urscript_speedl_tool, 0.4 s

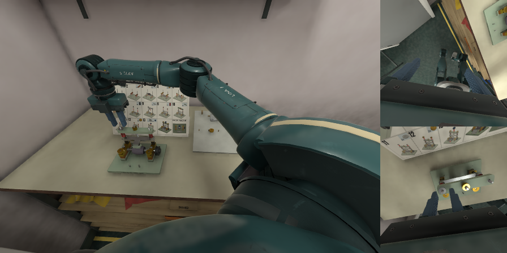R -284 315 398, 0 100 1, 100 0 -5, 28. L -316 168 1, 0 100 0, 74 0 67, 110. Base. Head -42 40. Camera 1333, 0 64 77, 100 0 0

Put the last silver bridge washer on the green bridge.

speedl(in_tool([0.082, 0.185, -0.022, 0.00, 0.00, 0.00]), a=5) # right
rq_move(182) # right
speedl(in_tool([0.000, 0.000, 0.000, 0.00, 0.00, 0.00]), a=5) # left
rq_move(0) # left
set_base([0.000, 0.000, 0.000])
set_head([0.00, 0.00])
